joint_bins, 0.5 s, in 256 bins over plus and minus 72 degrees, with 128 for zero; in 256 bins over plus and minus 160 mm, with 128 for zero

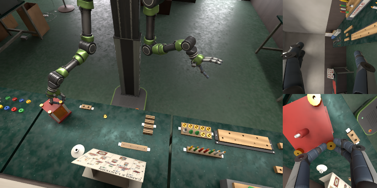R joints 20 11 80 -15 -52 -156, 560 -417 191, 0 0 -100, -78 62 0, 16, tips 0 -16 144, 12 17 146, -12 17 146. L joints 60 -5 132 -1 -85 0, 340 664 512, 49 86 -14, -8 -12 -99, 126, tips 0 75 145, 12 -74 147, -12 -74 147. Torso joints 832. Base. Camera 1081 280 1176, -58 -6 -81, -14 99 3

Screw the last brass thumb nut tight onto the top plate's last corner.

128 128 126 128 129 128 2 128 128 128 128 128 128 128 128 128 128 128 128 128 128 128 255 128 128 128 128 128 128 128 128 128 128 128 128 128
